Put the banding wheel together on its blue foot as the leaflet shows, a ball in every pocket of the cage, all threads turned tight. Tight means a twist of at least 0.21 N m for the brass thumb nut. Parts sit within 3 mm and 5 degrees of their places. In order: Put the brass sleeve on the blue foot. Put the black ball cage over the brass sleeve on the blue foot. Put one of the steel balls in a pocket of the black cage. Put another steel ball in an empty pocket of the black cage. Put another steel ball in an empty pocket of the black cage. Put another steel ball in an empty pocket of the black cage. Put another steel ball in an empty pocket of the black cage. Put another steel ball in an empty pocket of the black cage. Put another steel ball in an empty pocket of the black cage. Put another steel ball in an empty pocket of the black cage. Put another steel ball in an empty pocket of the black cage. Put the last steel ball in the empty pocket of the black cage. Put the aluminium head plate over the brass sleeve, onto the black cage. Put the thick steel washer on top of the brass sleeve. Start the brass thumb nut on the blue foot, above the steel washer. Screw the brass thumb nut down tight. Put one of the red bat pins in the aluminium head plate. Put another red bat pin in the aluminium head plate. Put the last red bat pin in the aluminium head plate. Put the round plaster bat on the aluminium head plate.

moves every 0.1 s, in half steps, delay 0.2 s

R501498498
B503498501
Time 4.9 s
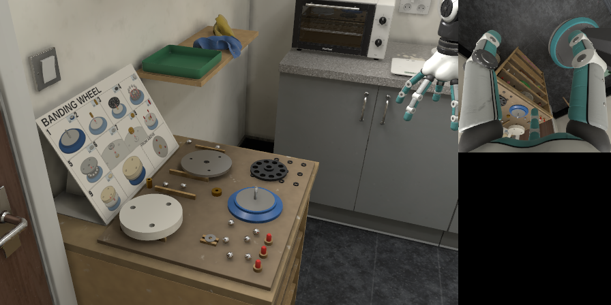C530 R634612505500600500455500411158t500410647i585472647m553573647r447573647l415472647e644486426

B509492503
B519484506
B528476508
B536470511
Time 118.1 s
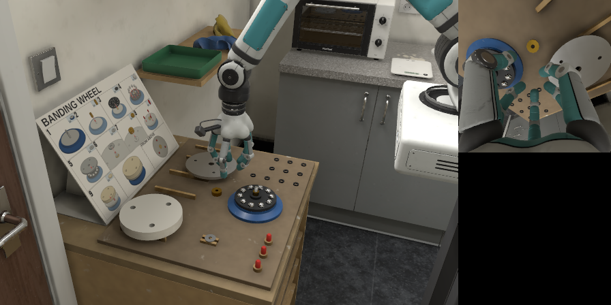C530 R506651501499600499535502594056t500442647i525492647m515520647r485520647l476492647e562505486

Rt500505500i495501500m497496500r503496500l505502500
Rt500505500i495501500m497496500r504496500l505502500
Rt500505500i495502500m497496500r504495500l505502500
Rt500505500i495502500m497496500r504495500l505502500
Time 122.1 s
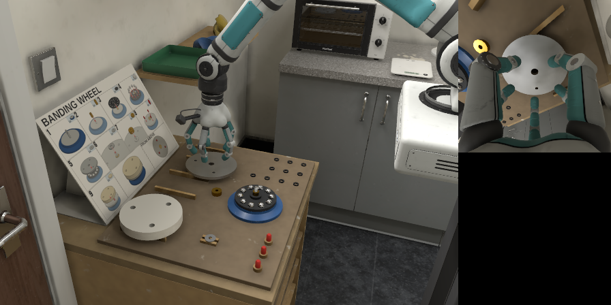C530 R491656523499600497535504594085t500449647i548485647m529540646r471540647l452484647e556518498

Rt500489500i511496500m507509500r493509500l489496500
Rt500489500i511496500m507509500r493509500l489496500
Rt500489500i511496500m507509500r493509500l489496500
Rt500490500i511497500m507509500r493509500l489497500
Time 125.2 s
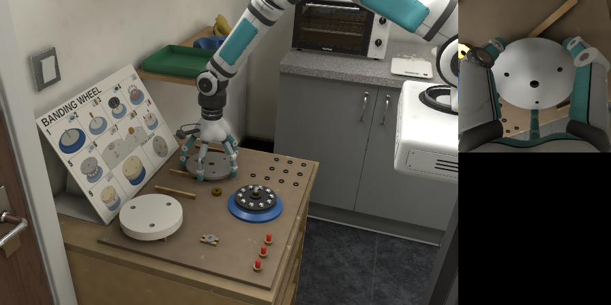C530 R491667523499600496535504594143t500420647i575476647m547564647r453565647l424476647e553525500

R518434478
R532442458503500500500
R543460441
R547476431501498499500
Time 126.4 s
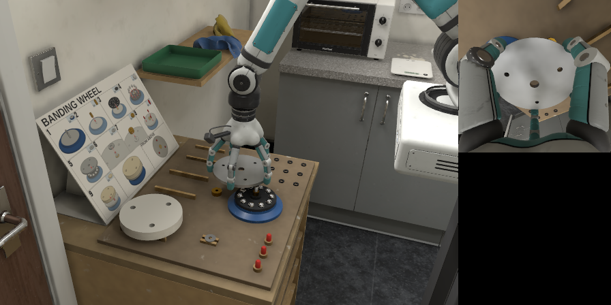C530 R513652491500600499534501594143t500420647i575476647m547564647r453565647l424476647e565501481

R524498470
R514502486500500500500
R508506494
R504510499
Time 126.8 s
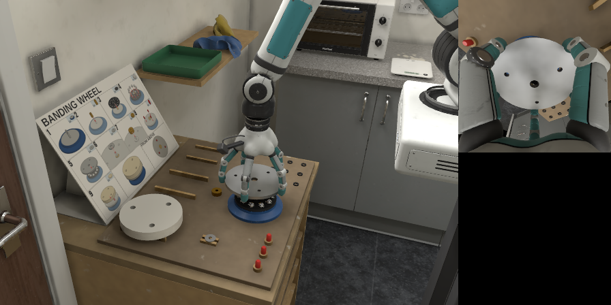C530 R520652481500600499534500594143t500420647i575476647m546564647r453564647l424476647e567499476

R503512500
R501512501
R501512501
hold
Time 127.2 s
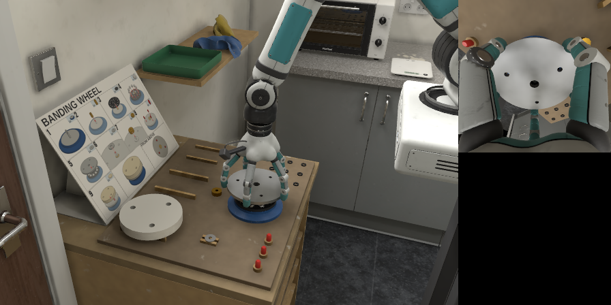C530 R521655480500600500534500594143t500420647i575476647m546564647r453564647l424476647e565500475

hold
hold
hold
hold
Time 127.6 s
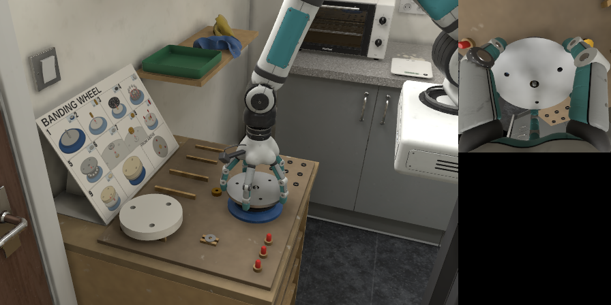C530 R521657480500600500534500594143t500420647i575476647m546564647r453564647l424476647e564501475

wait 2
R503498503
hold
R504500501
R503502500
R503504500
R501502501
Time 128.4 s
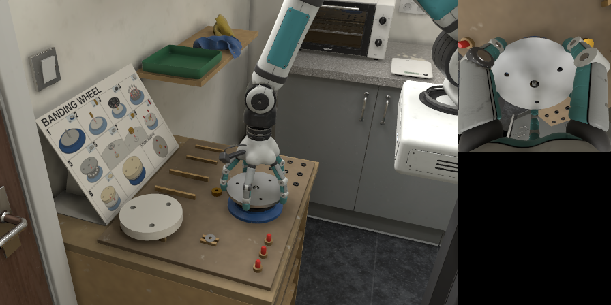C530 R521657480500600500534500594143t500420647i575476647m546564647r453564647l424476647e563502475

R503502503
R503502503
R503500500
hold
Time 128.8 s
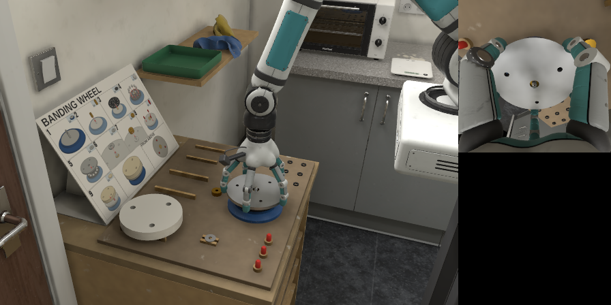C530 R521659480500600500534500594143t500420647i575476647m546564647r453564647l424476647e562503476

hold
Rt500528501i457513499m472464499r528463499l545513499
R501498501t500521502i467510501m478473501r521472501l534510501
R501502501t500507501i489503502m493491502r507491502l511503502
R501504501t500499500i501500500m501500500r500501500l499500500
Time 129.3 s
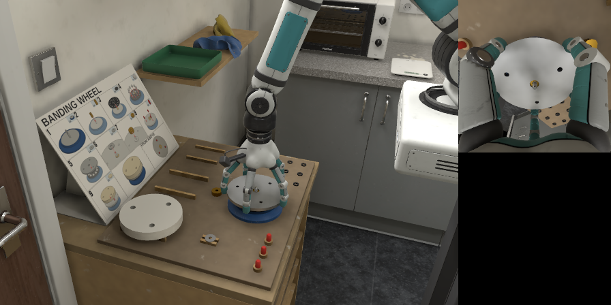C530 R521659480500600500534500594143t500420647i575476647m546564647r453564647l424476647e562503476

R503502503m500501500
Rm500501500r500500501
Rt500500501i500500501r500500501l500500501
R503498500t500498501i502499501m501502501r499502501l498499501
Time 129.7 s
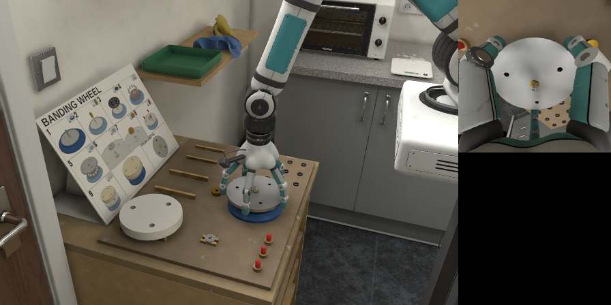C530 R521660480500600500534500594148t500418647i577475647m548566646r452566647l422475646e561504476

Rt500494500i506498500m504505500r496505500l494498500
Rl496498499
Rt500497499i503499499m502502500r499501499l498499500
hold
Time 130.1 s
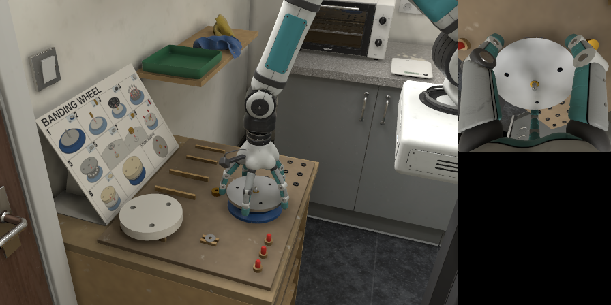C530 R521660480500600500534500594157t500414647i582474647m551570647r449571647l417474647e561504476

hold
R503488500
R501474499
R494456492
R486450480t500502500i498501500m499499500r501498500l501500500
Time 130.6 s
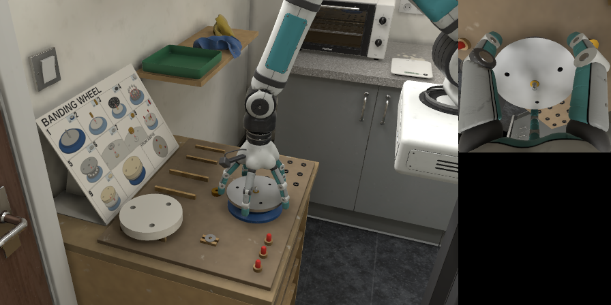C530 R521659480500600500534500594158t500412647i583473646m552571647r449570647l416473647e562503476

R467462457t500505500i494502500m497496500r503496500l504501500
R449478437t500508500i492503500m495494500r505493500l507502500
R442492427t500510500i491503500m494492500r506492500l509503500
R441496426500502500500t500509500i490503500m494492500r506492500l510503500
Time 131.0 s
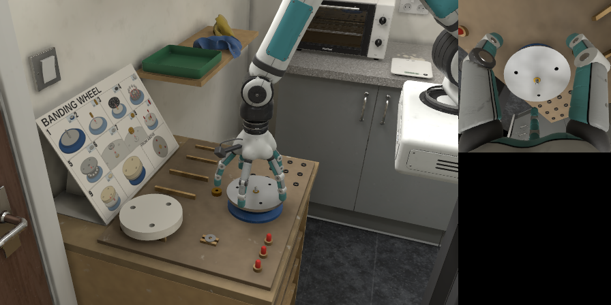C530 R517650474500600500534500594154t500415647i580474647m550569647r450568647l418473647e566499472

R444500426t500507500i490503500m494492500r506492500l510503500
R444502429t500505500i490503500m494491500r507491500l510503500
R448512433t500505500i490503500m494491500r507491500l510503500
R455524443t500506500i489503500m494491500r507491500l510503500
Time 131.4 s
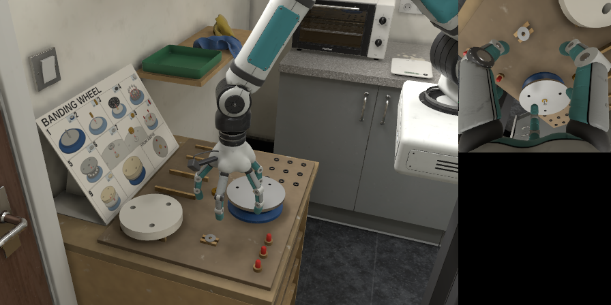C530 R504650458501600500535499594130t500427647i568478647m543559647r458558647l430477647e562503463

R471530464t500508500i489503500m494491500r507491500l510503500
R488528483t500508500i489504500m493491500r507491500l510504500
R499516496t500509500i489504500m493491500r507491500l510504500
Rt500509500i489504500m493491500r507490500l511504500
